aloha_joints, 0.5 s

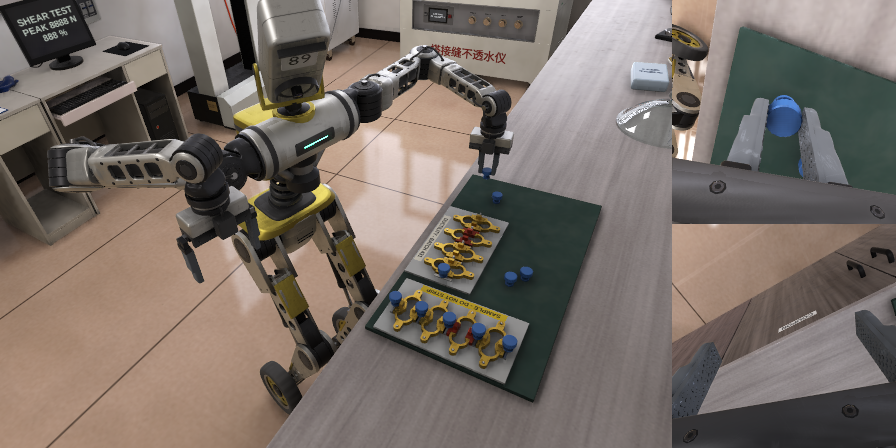R joints 12 115 13 117 -55 100 -150, 292 -362 297, 0 0 -100, 0 100 0, 110. L joints 87 103 -94 115 -92 83 123, 285 481 70, 0 0 -100, 93 37 0, 26. Torso joints 356. Base. Camera 934 -608 881, -61 48 -63, 66 74 -8
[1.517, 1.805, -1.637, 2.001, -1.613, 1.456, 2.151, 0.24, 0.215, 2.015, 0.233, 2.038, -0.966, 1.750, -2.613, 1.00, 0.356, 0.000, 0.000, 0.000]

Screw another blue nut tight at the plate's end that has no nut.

[1.504, 1.443, -1.608, 2.063, -1.629, 1.487, 2.715, 0.00, 0.220, 2.001, 0.218, 2.053, -0.982, 1.743, -2.606, 1.00, 0.363, 0.000, 0.000, 0.000]
